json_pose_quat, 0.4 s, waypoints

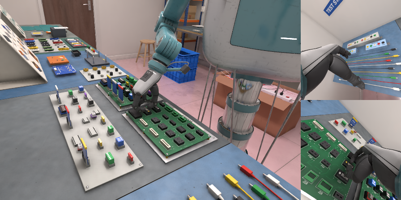R 286 -307 17, -2 6 -100, 85 -52 -5, 3, tips 18 33 107, 19 58 108, 6 45 63. L 491 113 307, 0 0 -100, -100 0 0, 96, tips 15 12 123, 21 -106 124, 4 -106 125. Base. Camera 801 -82 356, -82 -33 -47, -40 91 5
{"right": {"position": [0.286, -0.307, 0.017], "rotation": [0.034, -0.872, -0.489, -0.005], "gripper": 0.003, "thumb": [0.018, 0.033, 0.107], "index": [0.019, 0.058, 0.108], "middle": [0.006, 0.045, 0.063]}, "left": {"position": [0.491, 0.113, 0.307], "rotation": [0.000, 0.707, -0.707, 0.000], "gripper": 0.096, "thumb": [0.015, 0.012, 0.123], "index": [0.021, -0.106, 0.124], "middle": [0.004, -0.106, 0.125]}, "base": [0.000, 0.000, 0.000]}

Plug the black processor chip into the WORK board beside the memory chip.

{"right": {"position": [0.287, -0.311, 0.031], "rotation": [0.034, -0.872, -0.489, -0.004], "gripper": 0.011, "thumb": [0.017, 0.026, 0.107], "index": [0.018, 0.066, 0.108], "middle": [0.006, 0.044, 0.066]}}
